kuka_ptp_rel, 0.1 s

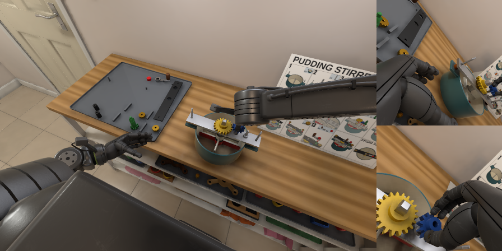R joints 110 12 -120 112 61 -71 114, 478 10 157, 0 -1 -100, 100 -7 0, 24, tips 13 19 105, 21 54 105, 6 58 105, -9 35 47, -19 35 42. L joints -44 13 37 128 103 -59 30, 299 265 126, 29 -96 -3, -89 -29 36, 81, tips 13 10 103, 18 -89 104, 3 -90 105, -11 -90 102, -24 -88 86. Torso joints 778. Base. Camera 119 31 588, 54 24 -81, 41 -91 0

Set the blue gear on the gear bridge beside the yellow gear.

R: PTP_REL {A1 -0.13, A2 -0.06, A3 -0.06, A4 0.03, A5 -0.16, A6 -0.03, A7 0.16}
R: GRIP(9.7)
